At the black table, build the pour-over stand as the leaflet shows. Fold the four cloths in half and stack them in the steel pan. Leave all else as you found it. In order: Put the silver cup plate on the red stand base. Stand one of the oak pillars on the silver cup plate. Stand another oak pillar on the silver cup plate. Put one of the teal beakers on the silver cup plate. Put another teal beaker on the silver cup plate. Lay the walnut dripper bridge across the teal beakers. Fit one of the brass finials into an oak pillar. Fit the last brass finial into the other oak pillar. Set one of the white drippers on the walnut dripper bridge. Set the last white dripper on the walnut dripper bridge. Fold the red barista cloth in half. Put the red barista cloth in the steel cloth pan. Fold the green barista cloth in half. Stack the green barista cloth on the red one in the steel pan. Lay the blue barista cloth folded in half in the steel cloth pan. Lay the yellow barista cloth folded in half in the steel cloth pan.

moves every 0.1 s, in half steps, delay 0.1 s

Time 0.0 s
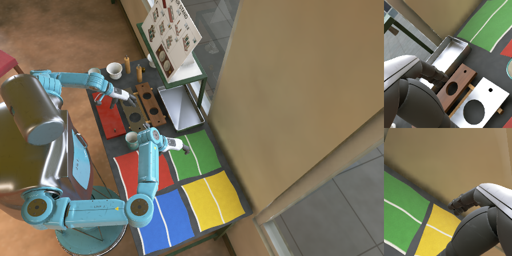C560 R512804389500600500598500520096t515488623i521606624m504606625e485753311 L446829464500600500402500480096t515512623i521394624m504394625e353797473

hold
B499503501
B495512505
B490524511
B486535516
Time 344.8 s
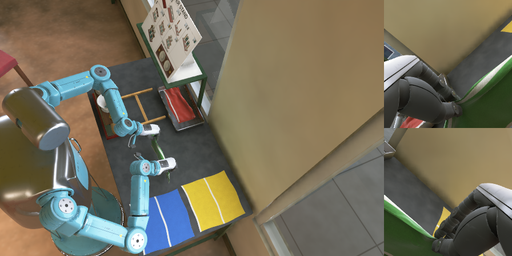C560 R511837383519598508590479538000t514528624i520541622m505540622e476811297 L491839425519598508410521462000t516462625i522450626m504454625e421787474

R511504507494500513500 L509522503496500514500
R513504508495500512500 L516520505495500512500
R518504509495500512500 L520516508495500512500
R520502508495500510500 L520514510495500510500
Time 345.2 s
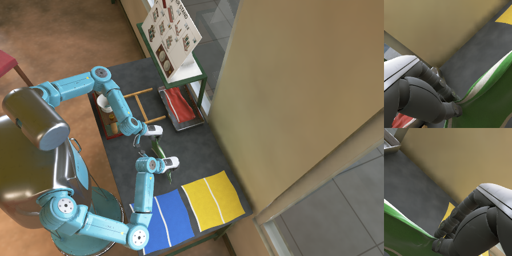C560 R513838384509600504592491539000t514528624i520541622m505541622e478809301 L494843426509600504408510461000t516461625i522450626m504454625e422788472

R520502510495500510500 L522510510495500510500
R520504510497500509500 L521512508495500510500
R520502510497500509500i498488493 L523510507496500508500
R520502508 L522510510497500505500
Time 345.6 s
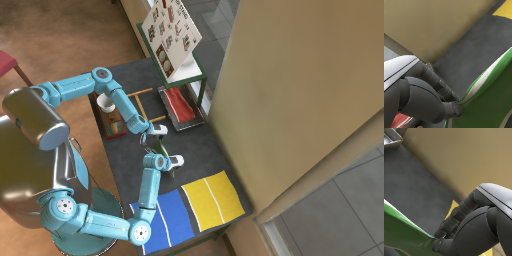C560 R517839386502600501592497539000t514528624i520541622m505541622e479808305 L497846427502600501408502461000t516461625i522450626m504454625e424788471

R520502508499500503500 L522510510499500503500e510494491
R520502510 L522510510
R520502510 L522508510500500500500
R518502509 L520506508
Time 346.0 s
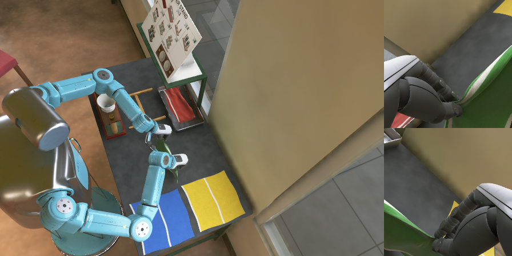C560 R521839388500600500592500539000t514528623i520541622m505541622e480806308 L502848429500600500408500461000t516461625i522450626m504454625e425787469

R513500506 L517506507
R510500505 L512504505
R508500504 L508504504
R505500503 L505502503
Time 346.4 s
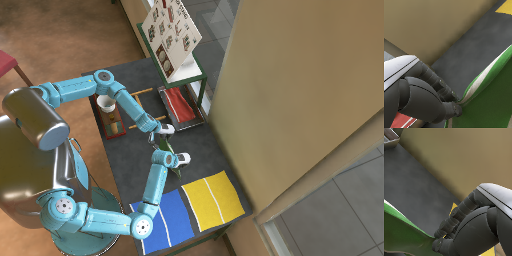C560 R524839389500600500592500539000t514528623i520541622m505541622e481806310 L505849430500600500408500461000t516461625i522450626m504454625e426788468

hold
hold
hold
hold
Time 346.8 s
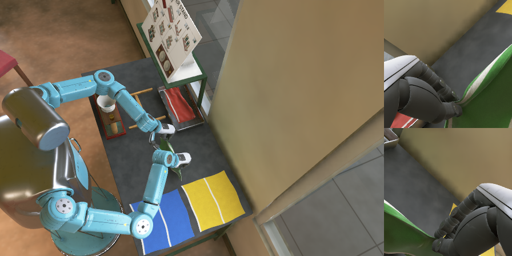C560 R524839389500600500592500539000t514528623i520541622m505541622e481805311 L506849430500600500408500461000t516461625i522450626m504454625e427788467

hold
R495500497 L496500499
R491502497 L491502497
R487504494 L484504495
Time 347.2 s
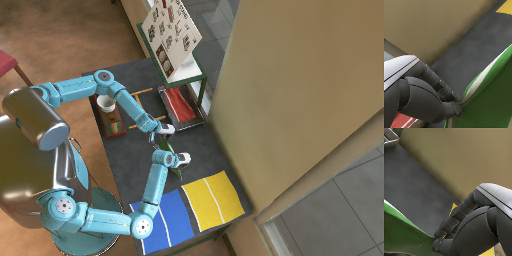C560 R523839389500600500592500539000t514528623i520541622m505541622e481806310 L505849430500600500408500461000t516461625i522450626m504454625e427788468

R485506492 L480506492
R480506492 L480506490
R480508492 L480508490
R483510493 L480512492
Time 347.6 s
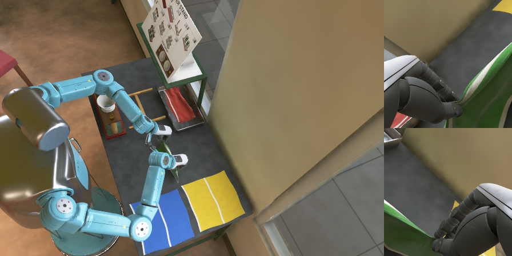C560 R520840388500600500592500539000t514528623i520541622m505541622e480807308 L501850429500600500408500461000t516461625i522450626m504454625e425789469

R485512492 L480516492
R486514494 L483518493
R486516494 L485518492
R491516497 L492520494
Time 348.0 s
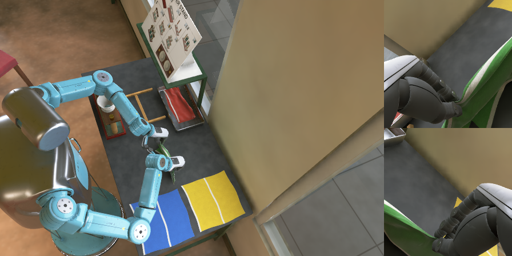C560 R517843386500600500592500539000t514528623i520541622m505541622e479809306 L497853427500600500408500461000t516461625i522450626m504454625e424791469

R495518497e500502494 L494524496e503506495
R497518499 L497526497
R497516499 L499524498
R497516499 L499522496
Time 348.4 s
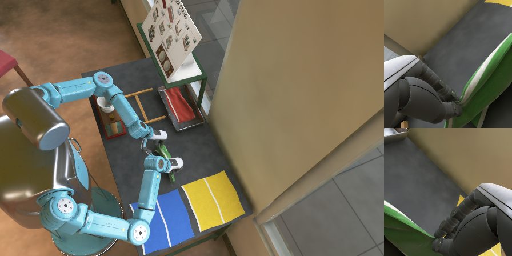C560 R516847386500600500592500539000t514528623i520541622m505541622e478810305 L496858426500600500408500461000t516461625i522450626m504454625e424793469

R497514499 L499520496
R500510500 L499516498
R500506500 L500510500
hold
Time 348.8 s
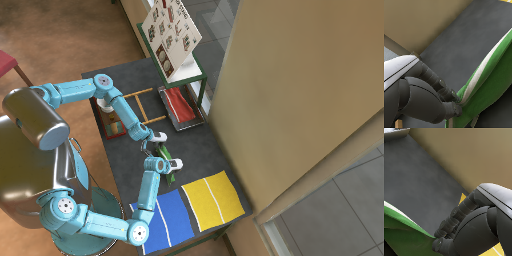C560 R515849386500600500592500539000t514528623i520541622m505541622e477811305 L496862425500600500408500461000t516461625i522450626m504454625e423795468

L500502500
hold
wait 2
R497498497 L495492497
R492494496 L491486497
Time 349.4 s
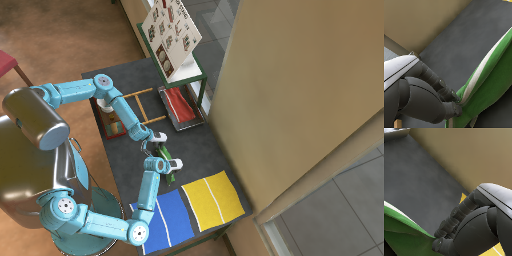C560 R515849386500600500592500539000t514528623i520541622m505541622e477811305 L496862425500600500408500461000t516461625i522450626m504454625e423796467

R489492493501500497500 L489478497501500497500
R487490492 L486474496
R485488492501500497500 L484470495501500497500
R482486491501500497500 L482470495503500497500
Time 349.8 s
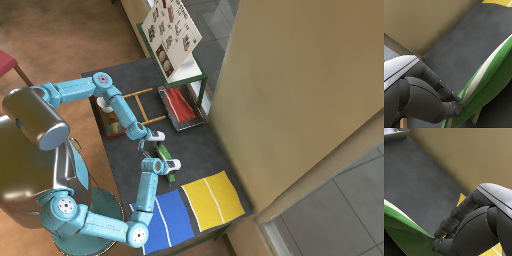C560 R513847384502600501592498539000t514528623i520541622m505541622e477811303 L493858425502600501408502461000t516461625i522450626m504454625e423795469

R482486491501500496500 L482468495503500495500
R482486491501500496500 L481468493e497484511
R482486489501500497500 L481468493501500497500e499484509
R480486490501500497500 L479470492e499486509
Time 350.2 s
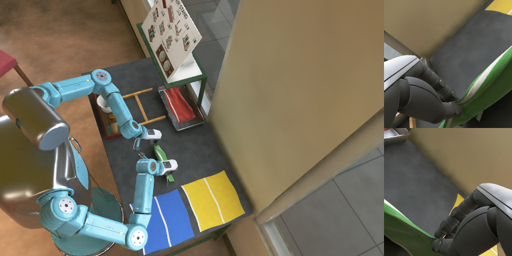C560 R509844382505600502592495539000t514528624i520541622m505541622e476811300 L489851424505600502408505461000t516461625i522450626m504454625e421792472

R478488490501500497500 L478472490501500497500e498490507
R477490488 L478472490
R477488488501500497500 L478472490501500497500
R480488490 L478472490
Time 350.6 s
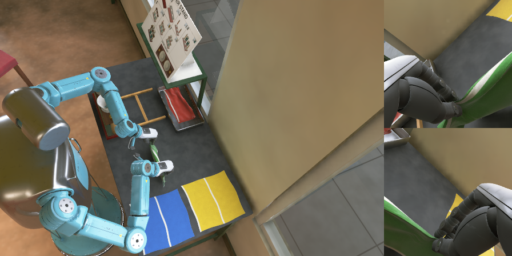C560 R505842380506600503592493539000t514528624i520541622m505541622e475812298 L485845422507600503408507461000t516461625i522450626m504454625e421790473

R480488492 L479474492
R485490492 L484478495500500500500
R487494494500500500500 L488486495
R490496495 L491490497
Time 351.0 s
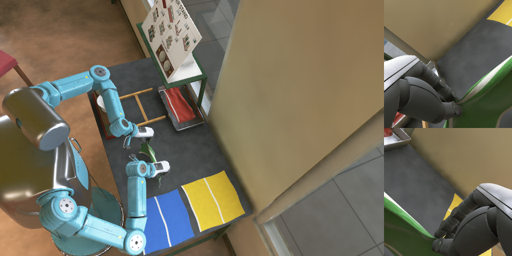C560 R501840378507600503592492539000t514528624i520541622m505541622e475812296 L481840420508600503408508461000t516462625i522450626m504454625e421788474

L495494497502498499500
hold
L500500500500500500500
hold
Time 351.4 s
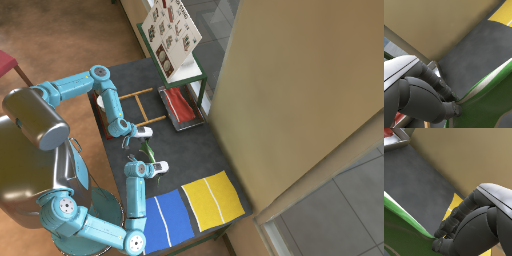C560 R500839378507600503592492539000t514528624i520541622m505541622e475812295 L480839420508600504408509461000t516462625i522450626m504454625e421788474

R500500500501500497500
hold
R500500500500500500500
hold
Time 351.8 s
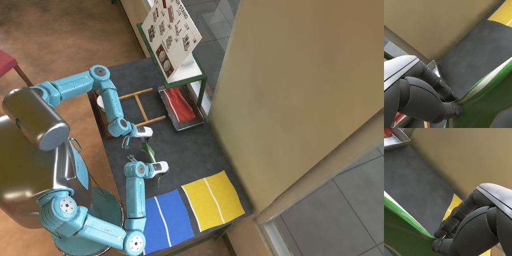C560 R500839378508600504592491539000t514528624i520541622m505541622e475812295 L480839420508600504408508461000t516461625i522450626m504454625e421788474

R503502501 L502504499
R504508501 L505508503
R509516503499500503500 L509516503499500503500
R514522504 L513522506
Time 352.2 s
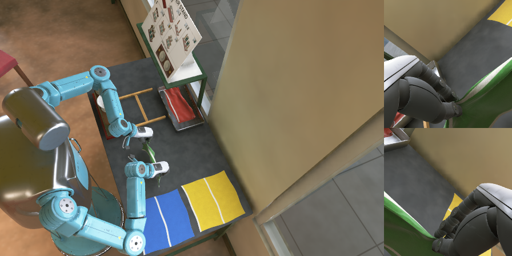C560 R501840378508600503592492539000t514528624i520541622m505541622e475812295 L481840420508600503408508461000t516461625i522450626m504454625e421788474

R517526507499500504500 L515524508497500503500
R519528507497500505500 L520526508497500505500e503502497
R521526508 L522526510e504500494
R524524509499500503500 L524524509499500503500
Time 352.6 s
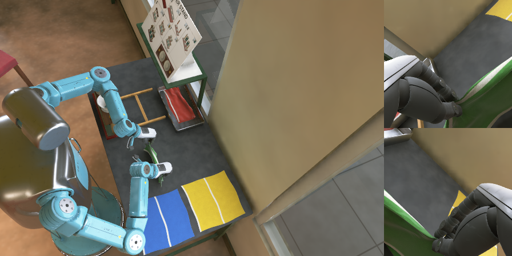C560 R504846379504600502592495539000t514528623i520541622m505541622e474813297 L484845421504600502408505461000t516461625i522450626m504454625e421790474

R525524511499500504500 L524524509499500503500
R525524511499500504500 L525524511499500504500
R526522510499500503500 L525524511497500505500
R526522510499500503500 L525522511
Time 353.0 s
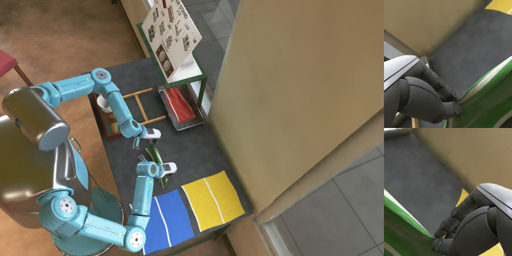C560 R510851382502600501592498539000t514528623i520541622m505541622e474813300 L490851424501600501408501461000t516461625i522450626m504454625e422791471

R525524511499500503500e507496515 L525522511499500503500
R525524511499500504500 L525522513499500503500
R526522510499500504500 L525524511499500503500
R525522511 L525524511499500503500
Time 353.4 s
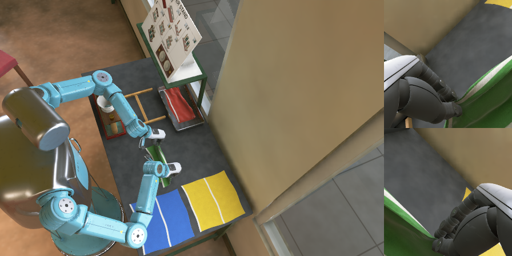C560 R515856384499600500592501539000t514528623i520541622m505541622e475813302 L494855426499600500408499460000t516461625i522450626m504454625e423792470

R525524511499500503500 L525524511497500503500
R525524511497500503500 L525522511497500505500
R525524511497500503500 L526522510
R526522510499500503500 L526522510499500503500
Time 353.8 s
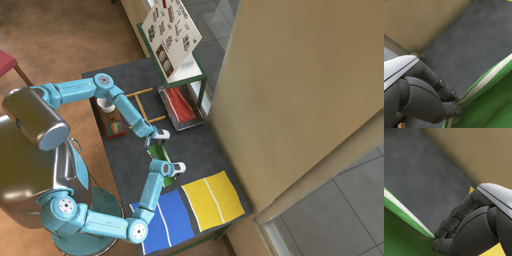C560 R520861386496600498592504539000t514528623i520541622m505541622e476813307 L500860428496600498408496461000t516461625i522450626m504454625e424794467

R526522510499500504500 L526522510499500503500
R526520510 L527522512499500503500e513500483
R527520512499500503500 L527522512499500503500
R527520512499500503500 L527520512499500504500
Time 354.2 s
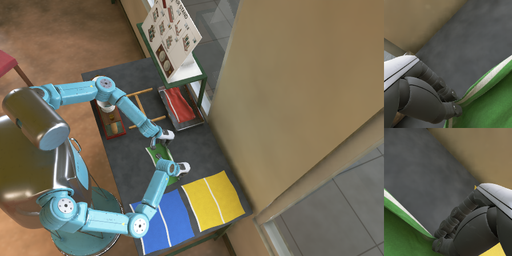C560 R525865388494600497592507539000t514528623i520541622m505541622e476813312 L505865430494600497408493461000t516461625i522450626m504454625e427795463

R525518511499500504500 L525520511497500505500
R521518508 L522518510
R517514507499500503500 L517514507
R514510506 L513510506500500500500
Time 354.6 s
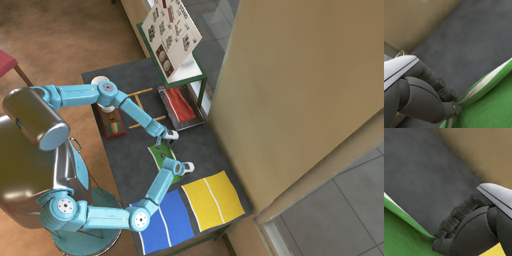C560 R530869390491600497592510539000t514528623i520541622m504541622e477812318 L510869432491600496409490461000t516461625i522450626m504454625e430796459

R510506505 L508508504
hold
hold
hold
hold
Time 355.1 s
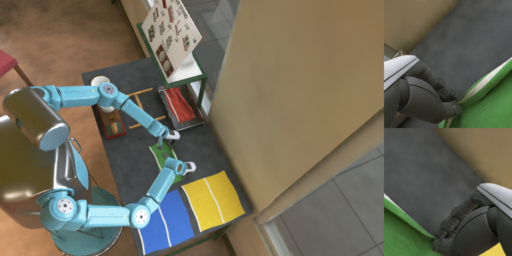C560 R532870391491599496592510539000t514528623i520541622m504541622e477811320 L511870433491600496408490461000t516461625i522450626m504454625e430797457

hold
L501500502
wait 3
L503500501t502470486i496519491m501507495
L505500503t501479492i497512495m501503497
L508500504t499496497i498498499m500492499
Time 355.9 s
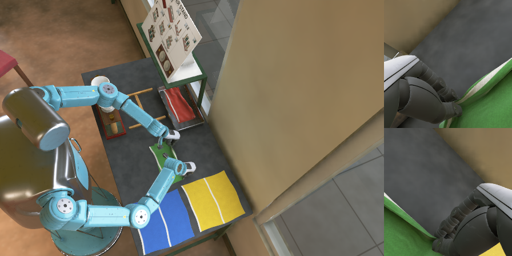C560 R531870391491599496592510539000t514528623i520541622m504541622e477811320 L512870433491600496409490461000t516461625i523450626m504454625e431797456

L507500502t499497499m500495500
L507500502t499504500i501493500m500489501
L505500503t499511500i501489498m500485500
Lt500517499i500484498m500484500
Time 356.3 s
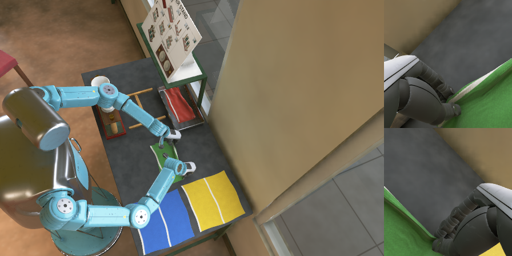C560 R531870391491599496592510539000t514528623i520541622m504541622e477811320 L513870434491600496409490461000t515461624i521445626m504447625e431797455

Lt500511500i500490500m500490500
L502500499t500505500i500496501m500497500
hold
Lt500499500
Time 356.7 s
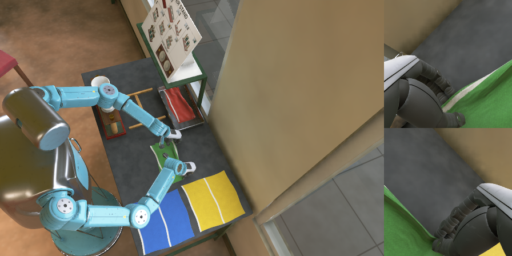C560 R532870391491599496592510539000t514528623i520541622m504541622e477811320 L513870434491600496409490461028t515475624i521431625m504432625e431797455

hold
hold
L500492500501500497500
L498482501503500495500
L498472501503500491500
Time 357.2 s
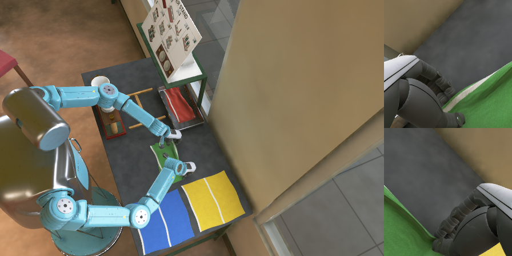C560 R532870391491599496592510539000t514528623i520541622m504541622e477811320 L514869434492600497408492461026t515474624i521432625m504433625e431797455

L496468499505500488500t500501500i500499500m500499500
L484470495506500487500
L472476490506500487500t500502500i500498500m500497500e481490533
L462484485505500488500t500502500
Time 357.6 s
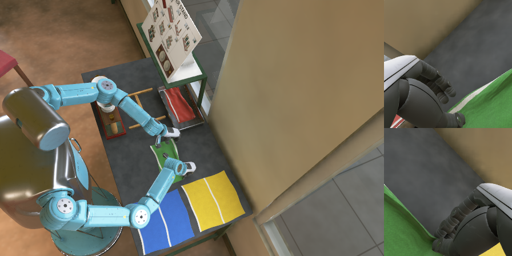C560 R532870391491599496592510539000t514528623i520541622m504541622e477811320 L511863433501600500408501461028t515475624i521432625m504432625e429795461

L459490484503500491500t500502500i500498500
L460496486502500493500
L467496490503500495500t500502500i500498500m500499500
L474498492503500497500
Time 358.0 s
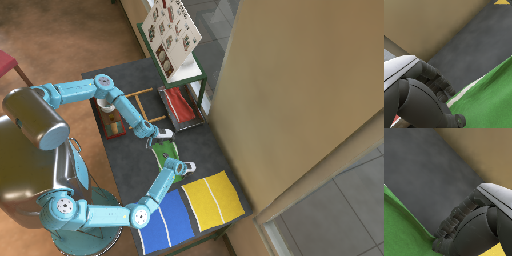C560 R531870391491599496592510539000t514528623i520541622m504541622e477811320 L504861431508600503408508461032t515476624i521430625m504430625e424795467

L483500493501500497500
L491500497
hold
hold
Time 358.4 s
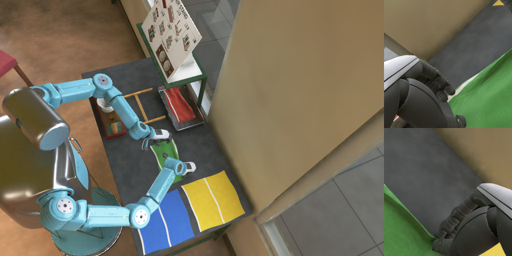C560 R531870391491599496592510539000t514528623i520541622m504541622e477811320 L501860430510599504409510461034t515478624i521428625m504429625e422796468

hold
L496502499501500497500
L489506499503500495500
L484510501504500494500
L479512500504500492500
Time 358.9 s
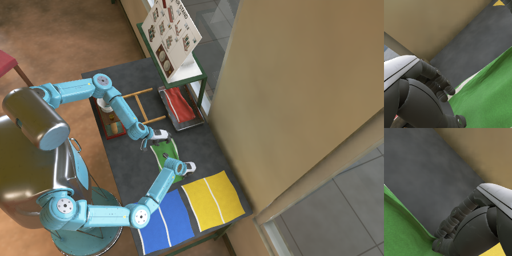C560 R532870391491599496592510539000t514528623i520541622m504541622e477811320 L499861430512599505409513461034t515478624i521428625m504429625e422797469

L477514499504500492500
L475514500504500492500e486508509
L475514502503500491500
L477516501503500491500
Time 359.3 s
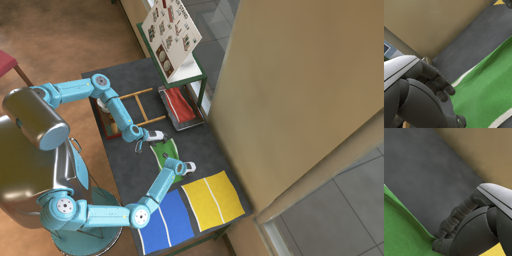C560 R532870391491599496592510539000t514528623i520541622m504541622e477811320 L494864430518598508410520461034t515478624i521428625m504429625e418800471

L480520498502500493500
L485522499503500495500
L491522499
R500500500 L494526500
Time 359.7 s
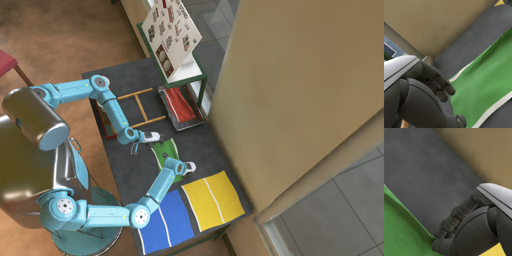C560 R532870391491599496592510539000t514528623i520541622m504541622e477811320 L492867430523597510411525462034t515478624i521428625m504429625e416802471

L493528504
L490526507
L498500507498500501500
hold
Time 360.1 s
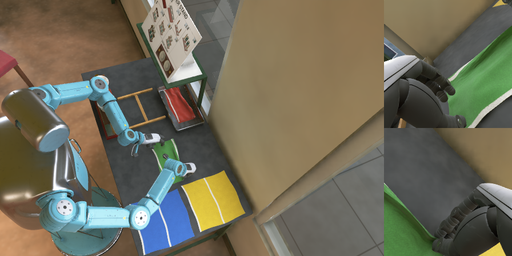C560 R532870390491599496592510539000t514528623i520541622m504541622e477811320 L493868429524597510411526462034t515478624i521428625m504429625e416803470

hold
hold
hold
L501502502500500500500e506492500
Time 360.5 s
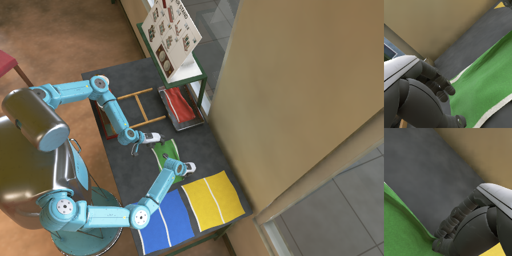C560 R531870390491599496592510539000t514528623i520541622m504541622e477811320 L493867429524597509411526462034t515478624i521428625m504429625e416803470

Le513482500
L501500504e515476501
R500500500 Le513478502
hold
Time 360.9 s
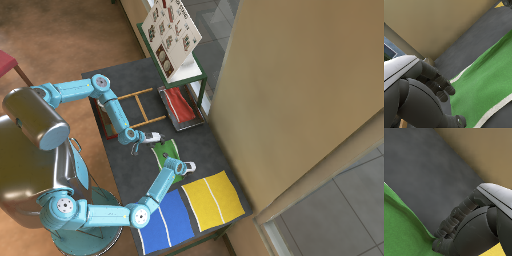C560 R531870391491599496592510539000t514528623i520541622m504541622e477811320 L493867430525597509411526462034t515478624i521428625m504429625e418800471

hold
hold
hold
hold
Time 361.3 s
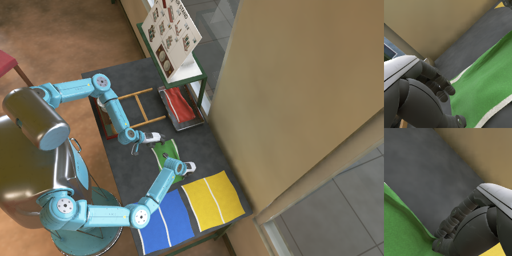C560 R531870391491599496592510539000t514528623i520541622m504541622e477811320 L493867429524597509411526462034t515478624i521428625m504429625e419799471

L501502504
L504504505
L504506507
L504506505
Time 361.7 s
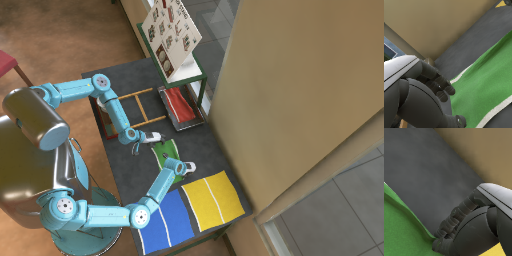C560 R531870391491599496592510539000t514528623i520541622m504541622e477811320 L494867430524597509411526462034t515478624i521428625m504429625e419799471

L504504505501500502500
L504504507
L504504507
L502506508
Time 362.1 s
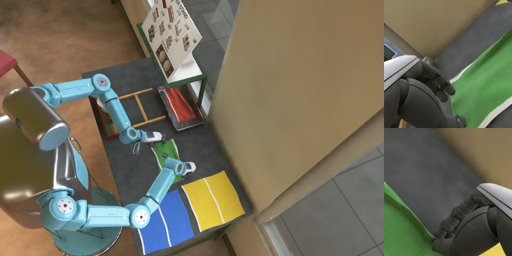C560 R531870391491599496592510539000t514528623i520541622m504541622e477811320 L494868431524597509411525462034t515478624i521428625m504429625e419799470

L502506508
L504506507
L504506507501500502500
L504506507
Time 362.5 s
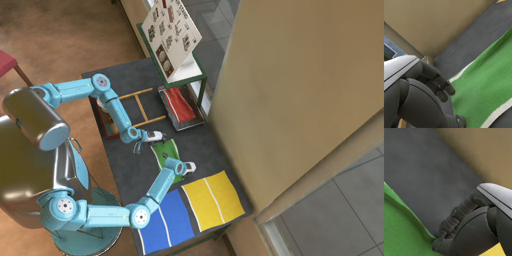C560 R531870391491599496592510539000t514528623i520541622m504541622e477811320 L495869433523597509411525462034t515478624i521428625m504429625e418799471

L504504507
L504504505
L503504503
L503504503
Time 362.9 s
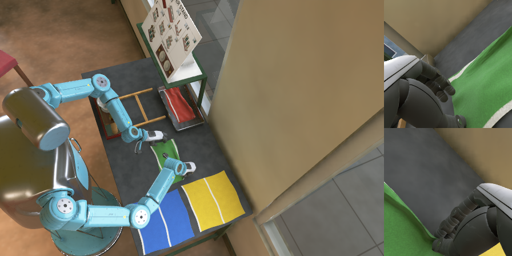C560 R531870391491599496592510539000t514528623i520541622m504541622e477811320 L496870434523597510411525462034t515478624i521428625m504429625e419799471

hold
Lt501499500
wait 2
L501498502499500503500
L501494502497500505500t501498500
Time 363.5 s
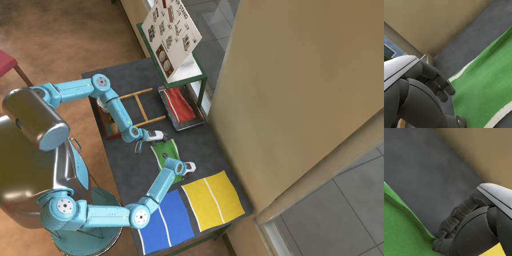C560 R531870391491599496592510539000t514528623i520541622m504541622e477811320 L496870434522597509411524462035t515479624i521428625m504429625e419799471

L503486501498500507500
L502480499497500509500t500500501
L501476497495500510500t500501500
L501474497495500510500
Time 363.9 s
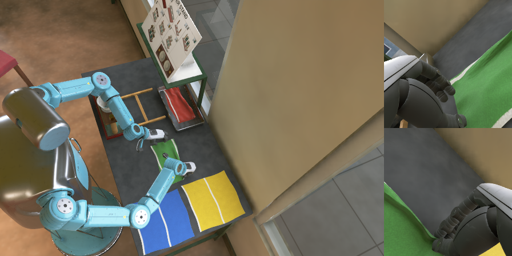C560 R531870391491599496592510539000t514528623i520541622m504541622e477811320 L496867434517598507409518462034t515477625i521428625m504429625e419797471

L503474497495500512500e511474503
L504474499495500512500e513472502
L503478497497500509500
L501480497496500508500
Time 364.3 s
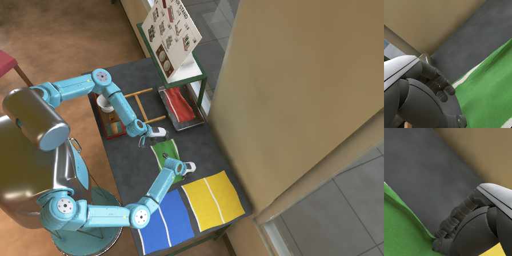C560 R531870391491599496592510539000t514528623i520541622m504541622e477811320 L497862434508600504408509461035t515478624i521428625m504429625e422791472

L501484497497500505500
L502490499497500505500
hold
hold
